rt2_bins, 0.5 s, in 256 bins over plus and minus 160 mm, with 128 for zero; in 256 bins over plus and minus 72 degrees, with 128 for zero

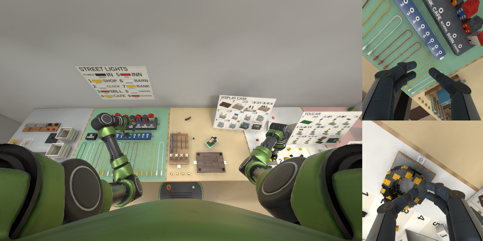R 376 -619 87, 2 3 -100, 79 61 3, 13, tips 0 -17 146, 12 13 147, -12 12 147. L 452 339 222, 0 0 -100, 74 -67 0, 24, tips 0 21 146, 12 -20 147, -12 -20 147. Base. Head 0 59. Camera 101 -1 960, 51 0 -86, 0 -100 0

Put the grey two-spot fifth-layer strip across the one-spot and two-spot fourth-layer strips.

0 126 126 124 128 128 128 255 128 128 128 128 128 128 128 128 128 128 128 128 128 128 128 206 128 128 128 128 128 128 128 128 128 128 128 128 128 128
